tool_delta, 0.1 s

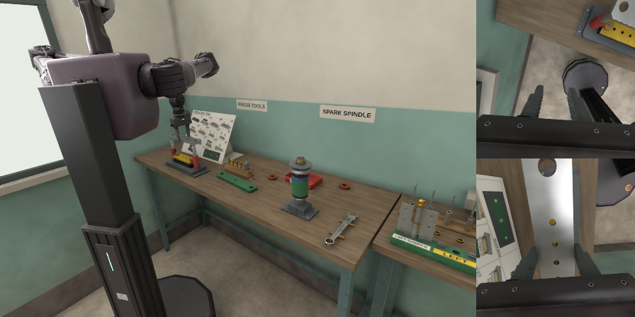R -337 378 1314, 1 100 -1, -69 0 -72, 56. L -618 245 1322, 0 100 0, 87 0 -50, 38. Base. Camera 561, -3 37 93, 100 8 0

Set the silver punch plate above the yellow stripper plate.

R495515500500500500490 L500500500 B500500500
